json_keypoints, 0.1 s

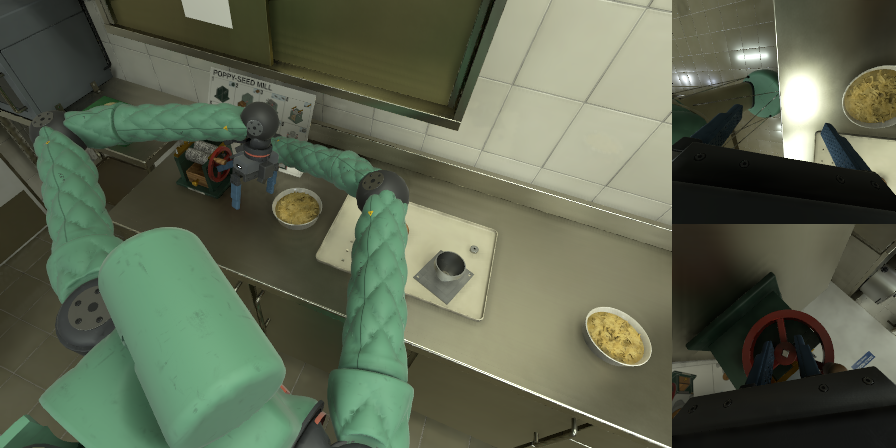R 663 568 110, -40 77 -50, -86 -13 50, 29. L 513 298 265, -29 0 -96, 95 -14 -29, 110. Base. Camera 35 -197 999, 55 28 -79, 51 -86 5
{"right": {"points": [711.5, 475.9, 169.0, 683.9, 571.3, 97.4, 641.9, 564.8, 121.7]}, "left": {"points": [547.8, 297.5, 379.3, 574.2, 288.6, 245.7, 451.1, 307.0, 283.5]}, "base": [0.0, 0.0, 0.000]}

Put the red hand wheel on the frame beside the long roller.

{"right": {"points": [711.6, 475.8, 168.8, 671.7, 569.5, 104.5, 654.5, 566.8, 114.4]}, "left": {"points": [547.8, 297.2, 379.2, 574.1, 288.2, 245.6, 451.1, 306.7, 283.4]}, "base": [0.1, 0.0, 0.000]}
